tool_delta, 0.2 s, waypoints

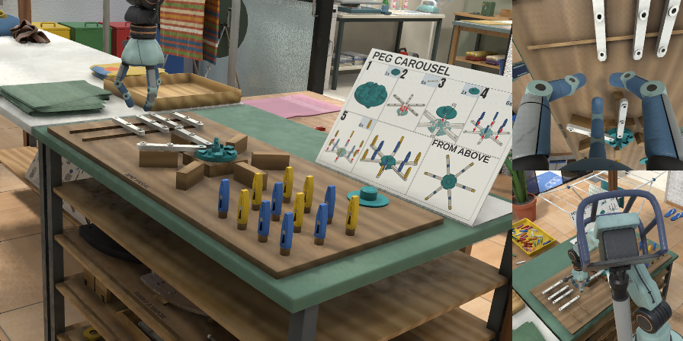R -237 355 1461, 0 100 1, 100 0 7, 35, tips 0 -26 146, 22 13 147, -22 13 147. Base. Camera 1302, 3 32 95, 100 -8 0

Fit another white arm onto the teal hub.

R542482507500500461500t500500500i501500499m500501500
